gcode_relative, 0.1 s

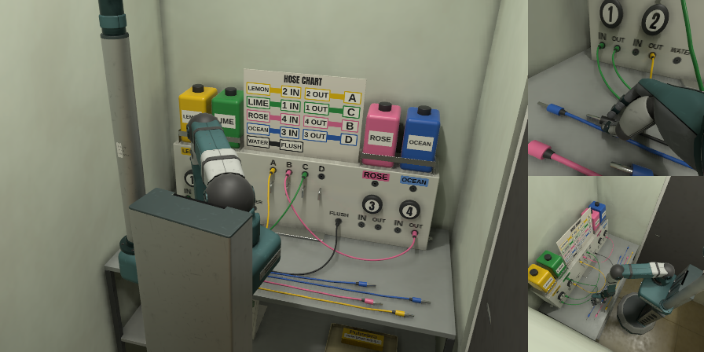R 428 377 16, -6 54 -84, 99 10 -1, 5, tips 18 27 124, 19 49 124, 6 44 72. Base. Camera -816 -519 1072, 80 39 -45, 45 -90 1

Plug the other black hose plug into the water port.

G91 G1 X0.0 Y0.0 Z0.0 A0.0 B0.0 C0.0 S0.0
M100 (thumb) -0.6 -1.5 1.0
M100 (index) -0.6 1.3 0.9
M100 (middle) 0.0 0.1 -1.7
